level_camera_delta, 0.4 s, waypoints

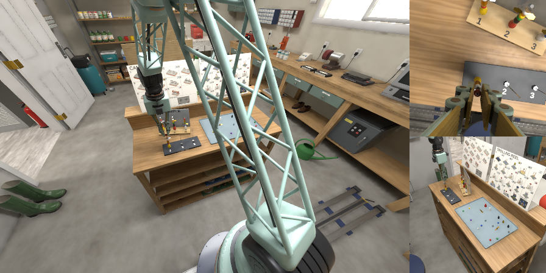R -243 570 621, 0 100 0, 94 0 34, 13. Camera 1582, 0 70 71, 100 0 0

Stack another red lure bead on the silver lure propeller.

R500504500500500500496
